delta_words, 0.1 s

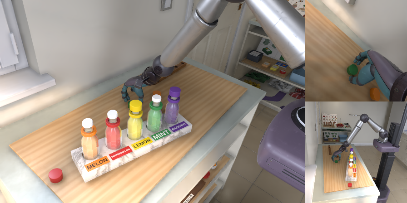R -39 609 801, -2 100 2, -82 -2 58, 48, tips 15 15 125, 24 77 125, 6 78 126, -10 41 66, -21 39 60. Base. Camera 1491, 4 60 80, 100 -7 0

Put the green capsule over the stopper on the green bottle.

R down 13 tipaway 0 close 9t500504500i500495500m500494500l500500500 B500500500
